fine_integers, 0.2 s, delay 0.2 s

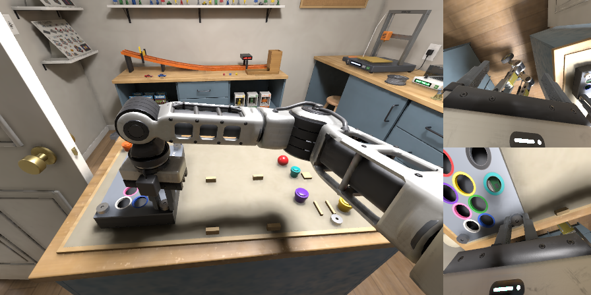R 413 3 70, 0 0 -100, -41 -91 0, 24. L 250 360 194, 0 0 -100, 71 -70 0, 110. Base. Camera 122 -29 418, 76 -27 -59, -34 -94 0
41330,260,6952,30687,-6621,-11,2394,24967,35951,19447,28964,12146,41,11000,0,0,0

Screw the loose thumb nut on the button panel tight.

41332,259,6951,30642,-6833,-4,3380,24970,35951,19459,28965,12149,45,11000,1,3,1
